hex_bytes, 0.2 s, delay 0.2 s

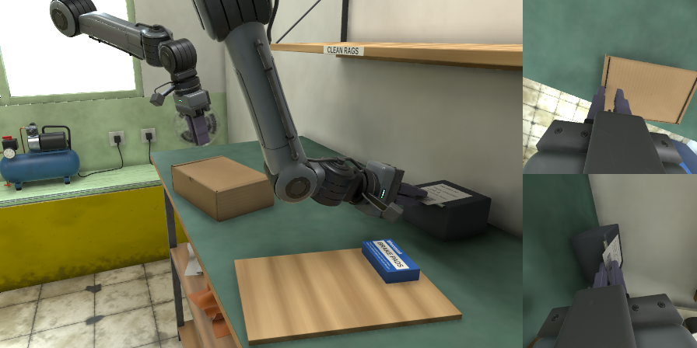R 298 299 726, 88 29 36, 27 -96 11, 9. L -159 244 1002, 17 98 12, 57 0 -82, 20. Base. Camera 378, 0 32 95, 100 1 0

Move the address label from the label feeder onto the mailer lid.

7FD8097FF800800800F64800800800800800800C8C800800800
